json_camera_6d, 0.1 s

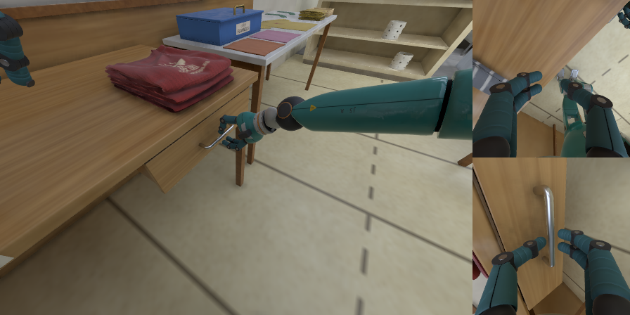R -38 -71 515, -68 10 73, 51 77 38, 17, tips 0 -16 143, 12 18 145, -12 18 145. L -285 -100 187, 1 67 74, 100 -7 6, 28, tips 0 23 146, 12 -22 147, -12 -22 147. Base. Head -5 48. Camera 1043, 0 -67 -74
{"right": {"position": [-0.038, -0.071, 0.515], "rotation": [0.524, -0.627, 0.576, 0.512, 0.772, 0.375], "gripper": 0.017, "thumb": [0.000, -0.016, 0.143], "index": [0.012, 0.018, 0.145], "middle": [-0.012, 0.018, 0.145]}, "left": {"position": [-0.285, -0.100, 0.187], "rotation": [-0.090, -0.734, 0.673, 0.996, -0.071, 0.056], "gripper": 0.028, "thumb": [0.000, 0.023, 0.146], "index": [0.012, -0.022, 0.147], "middle": [-0.012, -0.022, 0.147]}, "base": [0.000, 0.000, 0.000], "head": [-0.088, 0.838]}

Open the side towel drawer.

{"right": {"position": [-0.048, -0.071, 0.526], "rotation": [0.525, -0.629, 0.573, 0.514, 0.771, 0.376], "gripper": 0.030, "thumb": [0.000, -0.024, 0.146], "index": [0.012, 0.024, 0.147], "middle": [-0.012, 0.023, 0.146]}, "left": {"position": [-0.285, -0.099, 0.187], "rotation": [-0.090, -0.735, 0.673, 0.996, -0.071, 0.056], "gripper": 0.028, "thumb": [0.000, 0.024, 0.146], "index": [0.012, -0.022, 0.147], "middle": [-0.012, -0.022, 0.147]}, "base": [0.000, 0.000, 0.000], "head": [-0.088, 0.838]}
